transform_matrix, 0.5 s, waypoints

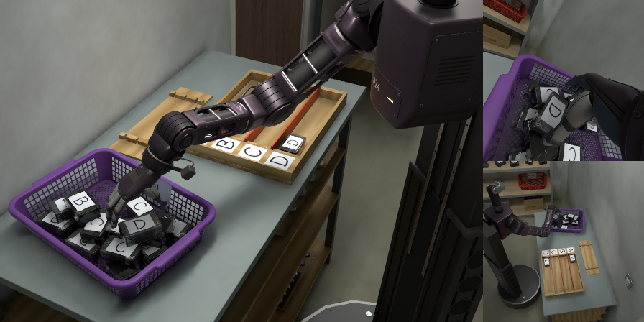R 610 -44 124, 2 0 -100, 98 22 2, 81, tips 13 -15 100, 18 94 101, 3 95 103, -11 95 99, -23 92 83. Base. Camera 606 836 924, -19 -77 -61, -97 23 1
matrix: -0.221 0.975 0.018 0.610 0.975 0.221 0.004 -0.044 0.000 0.019 -1.000 0.124; gripper: 0.081; thumb: 0.013 -0.015 0.100; index: 0.018 0.094 0.101; middle: 0.003 0.095 0.103; ring: -0.011 0.095 0.099; little: -0.023 0.092 0.083
base: 0.000 0.000 0.000

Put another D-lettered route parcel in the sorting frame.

matrix: -0.221 0.975 0.018 0.609 0.975 0.221 0.004 -0.044 0.000 0.018 -1.000 0.091; gripper: 0.080; index: 0.018 0.093 0.101; little: -0.024 0.093 0.082
